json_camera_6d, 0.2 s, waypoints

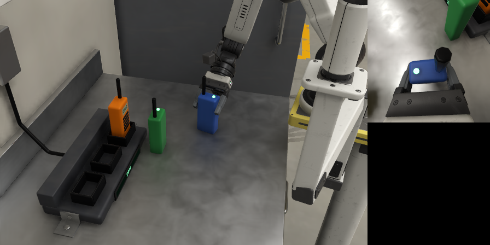R 63 -42 1022, -39 90 -20, -88 -30 38, 54. Camera 674, 0 -79 -61
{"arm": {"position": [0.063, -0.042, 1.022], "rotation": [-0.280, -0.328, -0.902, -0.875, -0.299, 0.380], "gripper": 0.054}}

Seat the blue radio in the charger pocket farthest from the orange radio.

{"arm": {"position": [0.063, -0.043, 1.022], "rotation": [-0.280, -0.329, -0.902, -0.875, -0.299, 0.381], "gripper": 0.044}}
